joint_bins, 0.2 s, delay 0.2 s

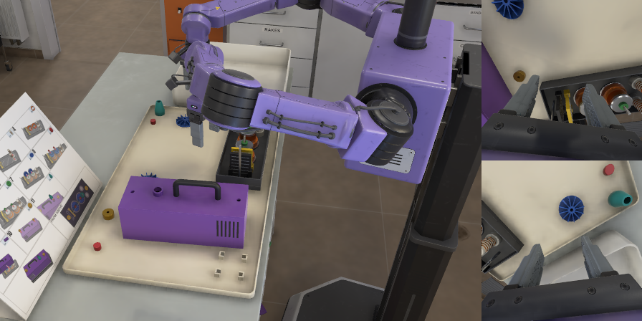R joints 101 23 69 69 78 94 -64, 607 -134 978, 0 0 -100, 98 -21 0, 59. L joints 111 29 65 99 81 87 28, 490 89 988, -1 0 -100, -17 -98 0, 69. Torso joints 786. Base. Camera 66 1076 1742, 25 -75 -62, -94 -33 2

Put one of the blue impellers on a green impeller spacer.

128 128 128 128 128 128 128 161 116 125 123 99 130 122 77 187 128 128 128 128
